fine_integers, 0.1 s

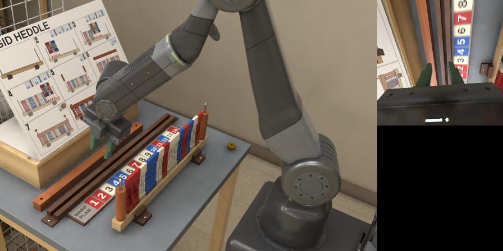R 554 91 105, 23 0 -97, -97 0 -23, 35. Base. Camera -11 744 801, 36 -73 -58, -86 -50 9
55392,9076,10534,-20935,21029,-2455,3543,0,0,0

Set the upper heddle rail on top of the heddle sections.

58650,6696,7619,-20583,20678,-3051,3543,-10,-21,-4
